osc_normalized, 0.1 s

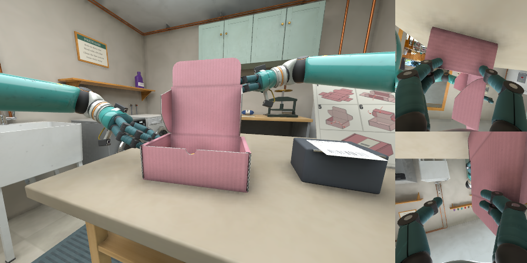R 651 -126 200, 10 96 -28, -99 12 6, 71, tips 0 -45 145, 12 44 146, -12 43 146. L 568 86 72, -28 -86 -43, 96 -23 -17, 68, tips 0 43 145, 12 -42 147, -12 -42 146. Base. Head -4 10. Camera 195 -7 160, 98 -7 -18, -7 -100 0

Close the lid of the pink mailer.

[0.000, 0.000, 0.000, 0.000, 0.000, 0.000, -0.13, 0.000, 0.000, 0.000, 0.000, 0.000, 0.000, 0.000, 0.000, 0.000, 0.000, -0.001, -0.027, 0.000, 0.000, 0.000, -0.08, 0.000, 0.000, 0.000, 0.000, 0.000, 0.000, 0.000, 0.000, 0.000, 0.000, 0.000, 0.000, 0.000, 0.000]
